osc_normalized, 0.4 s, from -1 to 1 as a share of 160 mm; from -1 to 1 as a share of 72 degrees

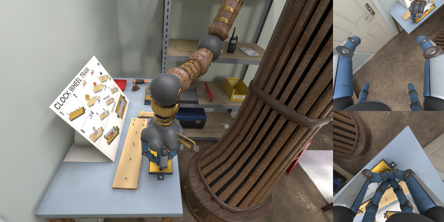R 583 111 79, 0 0 -100, 96 -26 0, 6, tips 0 -13 175, 14 -3 176, 3 13 176, -14 3 177. L 427 566 582, 49 -16 -86, -27 -96 2, 195, tips 0 110 179, 110 0 179, 0 -110 179, -110 0 179. Camera 720 447 575, -31 -73 -61, -94 35 6

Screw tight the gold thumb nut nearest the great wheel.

[0.000, -0.002, 0.000, 0.000, 0.000, 0.000, 0.68, 0.000, -0.111, 0.043, 0.150, 0.001, 0.068, -0.002, 0.144, 0.067, -0.167, -0.001, 0.069, -0.001, -0.003, 0.001, 0.000, 0.000, 0.000, -1.00, 0.000, 0.000, 0.000, 0.000, 0.000, 0.000, 0.000, 0.000, 0.000, 0.000, 0.000, 0.000]
